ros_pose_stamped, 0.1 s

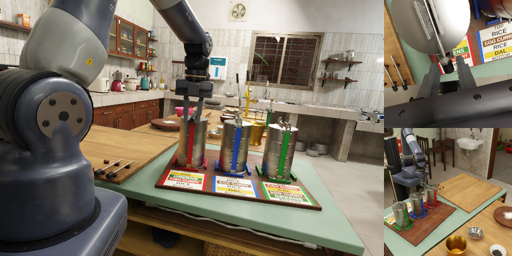R 447 -207 190, 1 0 -100, -8 -100 0, 28. Base. Camera -252 -233 316, 98 3 -22, 5 -99 9
pose: {position: {x: 0.4469, y: -0.2069, z: 0.1898}, orientation: {x: 0.999, y: -0.039, z: 0.004, w: 0.001}}
gripper: {position: 0.0283}
base: {forward: 0.0000, left: 0.0000, turn_left: 0.000}

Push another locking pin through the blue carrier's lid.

pose: {position: {x: 0.4465, y: -0.2071, z: 0.1936}, orientation: {x: 0.999, y: -0.038, z: 0.005, w: 0.001}}
gripper: {position: 0.0291}
base: {forward: 0.0001, left: 0.0002, turn_left: 0.000}
